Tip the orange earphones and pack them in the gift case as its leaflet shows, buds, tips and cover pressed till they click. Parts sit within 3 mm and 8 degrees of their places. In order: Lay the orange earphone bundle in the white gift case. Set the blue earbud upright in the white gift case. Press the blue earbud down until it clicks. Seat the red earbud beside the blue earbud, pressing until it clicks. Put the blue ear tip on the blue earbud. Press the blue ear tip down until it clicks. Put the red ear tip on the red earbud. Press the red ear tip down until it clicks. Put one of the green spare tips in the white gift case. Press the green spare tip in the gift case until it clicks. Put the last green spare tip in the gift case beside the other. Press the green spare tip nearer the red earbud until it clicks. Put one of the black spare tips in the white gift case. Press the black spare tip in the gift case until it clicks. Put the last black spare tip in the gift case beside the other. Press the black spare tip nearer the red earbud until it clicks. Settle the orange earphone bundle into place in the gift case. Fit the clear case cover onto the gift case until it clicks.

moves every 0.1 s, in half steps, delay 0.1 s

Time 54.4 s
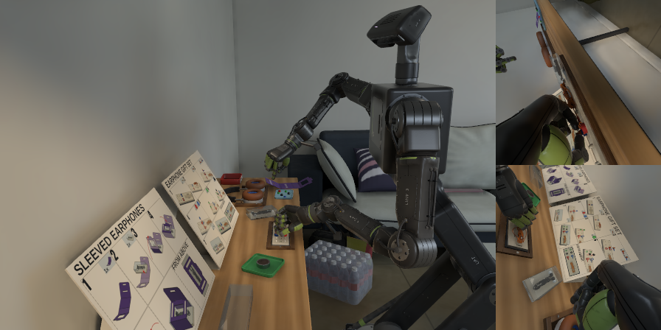C513 R523603618467594508428481433000t521544580i517547624m506544575r490541566l478539560e602518670 L517631547413545481518494402003t518466606i518439607m507456575r490460566l478461559e595607465

L501486498499500502500t500501501i499497501
L501478498t500500501i500500501e489498496
L501476498i500502500
L499480497501498498500
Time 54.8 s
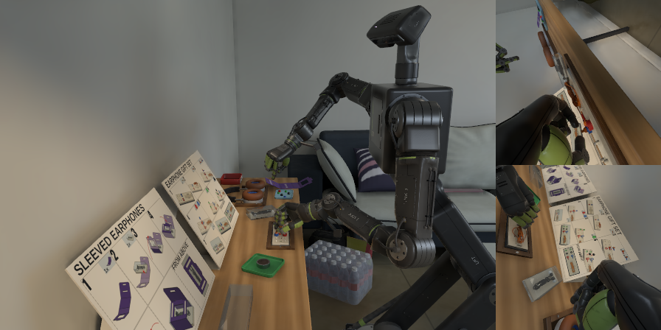C513 R522603618467594508428481433000t521544580i517547624m506544575r490541566l478539560e602518670 L517628547412544481518493402004t518467607i518438608m507456575r490460566l478461559e594607464

L499486497508490490500i500502500
L502492496516480484500
L505496496519474478500
L502496496519474478500
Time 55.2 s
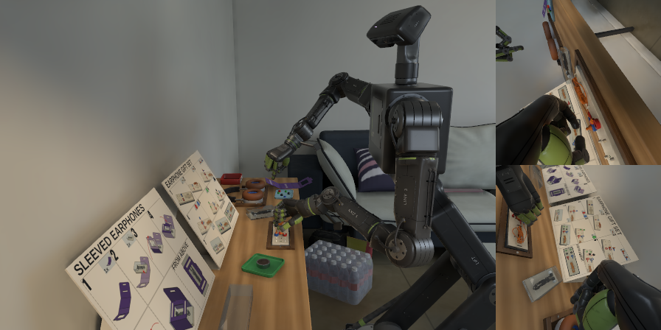C513 R522603618467594508428481433000t521544580i517547624m506544575r490541566l478539560e602518670 L518627547421555475530500405004t518467607i518439608m507456575r490460566l478461559e596609469

L502496496519476478500
L503496495519476478500e499504527
L503496495519474478500e478500515
L502498496519474478500e464496508
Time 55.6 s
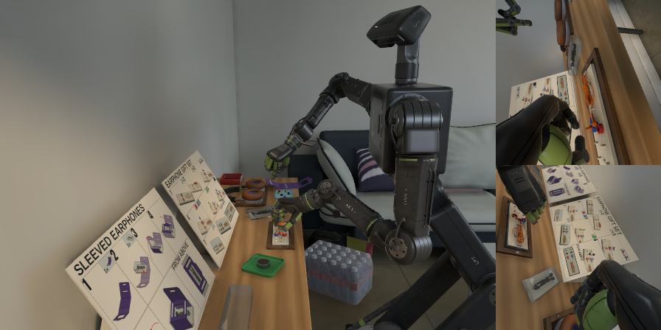C513 R523603618467594508428481433000t521544580i517547624m506544575r490541566l478539560e602518670 L519627546436571470548506412003t518467607i518439608m507456575r490460566l478461559e595609474

L502498496519474478500e460496506
L502498496517476477500e460494503
L504498497518476476500e467496507
L502496496520474477500e473496508
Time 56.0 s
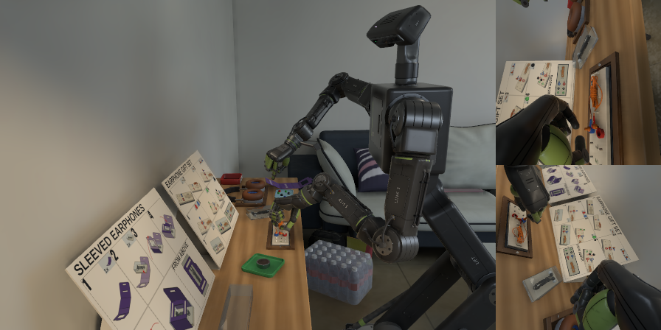C513 R522603618467594508428481433000t521544580i517547624m506544575r490541566l478539560e602518670 L520627546455584470564507424003t518467607i518439608m507456575r490460566l478461559e587608475

L502498496519474478500e477496508
L502498496519476478500e478496506
L504498497519476478500e478496506
L505498496519476478500e477494504
